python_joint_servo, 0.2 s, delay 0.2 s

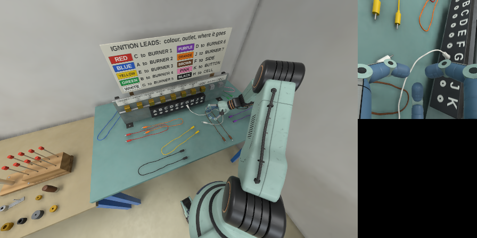R joints 44 50 92 62 67 -91, 480 -221 913, 43 66 -62, 88 -14 46, 26, tips 0 -21 132, 18 11 132, -18 11 133. Torso joints 301. Base. Camera 40 181 1547, 57 -24 -78, -38 -92 0
arm.servo_j([0.775, 0.873, 1.612, 1.082, 1.178, -1.595])
arm.gripper.move(0.026)
arm.move_thumb(0.000, -0.021, 0.132)
arm.move_index(0.018, 0.011, 0.132)
arm.move_middle(-0.018, 0.011, 0.133)
torso.move(0.301)
base.move(0.000, 0.000, 0.000)

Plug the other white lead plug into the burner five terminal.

arm.servo_j([0.712, 0.905, 1.409, 0.692, 1.200, -1.533])
arm.move_index(0.018, 0.010, 0.133)
arm.move_middle(-0.018, 0.010, 0.133)
